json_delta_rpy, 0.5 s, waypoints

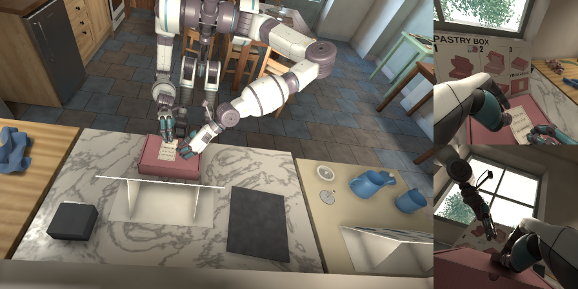R 624 -119 111, 81 24 -53, 57 -13 81, 0, tips 21 50 152, 28 64 154, 5 67 154. L 706 -57 160, -26 -61 -75, -97 19 17, 10, tips 21 -42 153, 29 -73 154, 6 -73 154. Base. Camera 1331 -30 917, -65 13 -75, 0 99 17

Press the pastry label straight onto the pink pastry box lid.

{"right": {"position": {"x": -0.1, "y": -0.1, "z": 0.4}, "rotation": {"roll": 0.0, "pitch": 0.0, "yaw": 0.1}, "thumb": {"thumb_x": 2.4, "thumb_y": 20.9, "thumb_z": -8.8}, "index": {"index_x": 0.7, "index_y": -17.2, "index_z": -7.6}, "middle": {"middle_x": 1.0, "middle_y": -6.0, "middle_z": -3.0}}, "left": {"position": {"x": 1.1, "y": -61.4, "z": -31.6}, "rotation": {"roll": -0.1, "pitch": -0.5, "yaw": 0.4}, "grip": 0.08, "thumb": {"thumb_x": 0.3, "thumb_y": -0.8, "thumb_z": -0.3}, "index": {"index_x": 0.0, "index_y": -0.1, "index_z": 0.0}, "middle": {"middle_x": 0.0, "middle_y": 0.1, "middle_z": 0.2}}, "base": {"forward": 0.7, "left": -0.2, "turn_left": 0.0}}
